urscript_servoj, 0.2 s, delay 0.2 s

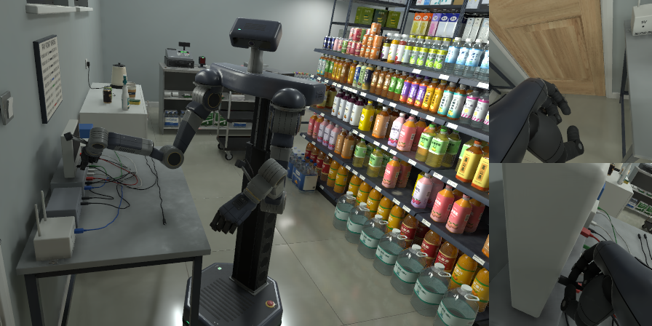R joints 7 39 13 68 -54 -94 98, 521 -480 110, 23 -25 -94, -50 -86 10, 0, tips 17 37 106, 18 57 108, 7 45 63, -10 43 56, -22 42 51. L joints 32 16 -2 113 34 -100 -8, 438 270 155, 0 -34 -94, -100 0 1, 9, tips 18 -30 106, 18 -64 108, 6 -44 74, -10 -40 66, -21 -40 59. Torso joints 613. Base. Camera 1132 901 752, -72 -59 -37, -66 74 10
servoj([0.1297, 0.6775, 0.2233, 1.1830, -0.9382, -1.6339, 1.7062]) # right
rq_move(255) # right
set_thumb([0.017, 0.037, 0.106]) # right
set_index([0.018, 0.057, 0.108]) # right
set_middle([0.007, 0.045, 0.063]) # right
set_ring([-0.010, 0.043, 0.056]) # right
set_little([-0.022, 0.042, 0.051]) # right
servoj([0.5653, 0.2835, -0.0413, 1.9719, 0.5863, -1.7486, -0.1416]) # left
rq_move(232) # left
set_thumb([0.018, -0.030, 0.106]) # left
set_index([0.018, -0.064, 0.108]) # left
set_middle([0.006, -0.044, 0.074]) # left
set_ring([-0.010, -0.040, 0.066]) # left
set_little([-0.021, -0.040, 0.059]) # left
set_torso([0.613])
set_base([0.000, 0.000, 0.0000])

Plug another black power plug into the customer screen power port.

servoj([0.1423, 0.7142, 0.2222, 1.1273, -0.9405, -1.6081, 1.7163]) # right
set_thumb([0.023, 0.064, 0.084]) # right
set_index([0.025, 0.030, 0.085]) # right
servoj([0.5616, 0.2858, -0.0442, 1.9677, 0.5821, -1.7454, -0.1383]) # left
rq_move(231) # left
set_little([-0.022, -0.040, 0.059]) # left
set_base([0.000, 0.000, 0.0002])
